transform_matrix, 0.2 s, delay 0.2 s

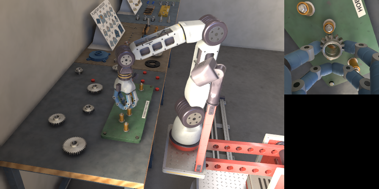R 624 125 95, 0 0 -100, -90 44 0, 29, tips 19 -21 146, 18 24 146, -18 5 141, -18 -5 141. Base. Camera 403 1109 826, 12 -82 -55, -99 -17 3
matrix: -0.442 -0.897 -0.002 0.624 -0.897 0.442 -0.001 0.125 0.002 0.002 -1.000 0.095; gripper: 0.029; thumb: 0.019 -0.021 0.146; index: 0.018 0.024 0.146; middle: -0.018 0.005 0.141; ring: -0.018 -0.005 0.141
base: 0.000 0.000 0.000

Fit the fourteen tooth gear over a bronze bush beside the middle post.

matrix: -0.434 -0.901 -0.003 0.620 -0.901 0.434 -0.002 0.105 0.003 0.002 -1.000 0.083; gripper: 0.015; thumb: 0.019 0.007 0.132; index: 0.018 -0.019 0.124; middle: -0.018 -0.017 0.128; ring: -0.018 0.017 0.128
